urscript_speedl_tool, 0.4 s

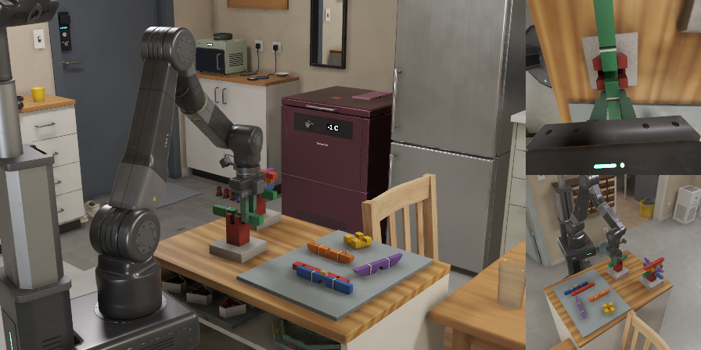R -46 651 1742, 0 100 0, 60 0 80, 19. Base. Camera 770, 0 29 96, 100 1 0

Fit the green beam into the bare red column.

speedl(in_tool([0.000, 0.000, 0.020, 0.00, 0.00, 0.00]), a=5)
rq_move(235)
set_base([0.000, 0.000, 0.000])
